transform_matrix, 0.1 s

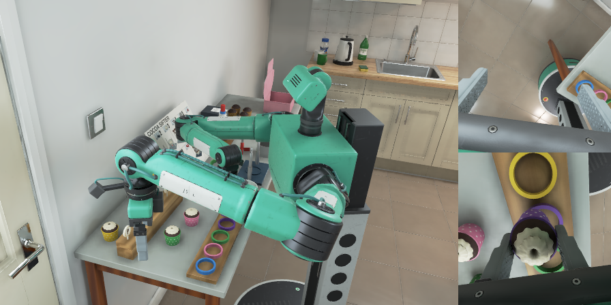R 326 -12 98, 1 0 -100, -91 42 -1, 49. L 570 436 342, 0 0 -100, 0 -100 0, 110. Camera 483 1141 930, -12 -88 -47, -99 12 4
right matrix: -0.421 -0.907 0.008 0.326 -0.907 0.421 -0.001 -0.012 -0.002 -0.008 -1.000 0.098; gripper: 0.049
left matrix: 1.000 0.001 -0.003 0.570 0.001 -1.000 -0.002 0.436 -0.003 0.002 -1.000 0.342; gripper: 0.110

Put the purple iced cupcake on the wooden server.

right matrix: -0.403 -0.915 0.007 0.322 -0.915 0.403 0.006 0.006 -0.009 -0.004 -1.000 0.088; gripper: 0.047
left matrix: 1.000 0.001 -0.003 0.570 0.001 -1.000 -0.002 0.434 -0.003 0.002 -1.000 0.343
